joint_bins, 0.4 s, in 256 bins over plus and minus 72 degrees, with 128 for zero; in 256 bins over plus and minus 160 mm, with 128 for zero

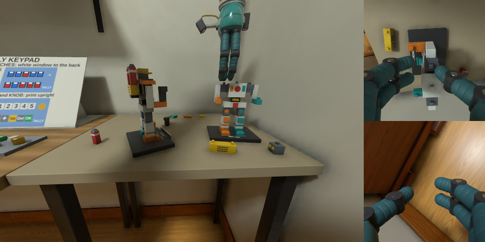R joints 41 -11 146 43 86 24 89, -127 -243 275, -62 -1 -78, 52 74 -42, 25, tips 0 -22 145, 12 21 147, -12 21 147. L joints 152 36 -119 74 -44 73 55, 558 11 963, 0 0 -100, 100 7 0, 25, tips 0 22 146, 12 -20 147, -12 -20 147. Torso joints 371. Base. Head 16 17. Camera 183 26 939, 92 27 -29, 28 -96 0

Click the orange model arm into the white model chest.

128 128 128 128 128 128 128 52 128 128 128 128 128 128 128 128 128 127 129 128 126 128 129 125 51 128 128 128 128 128 128 128 128 128 128 128 128 128 128 128
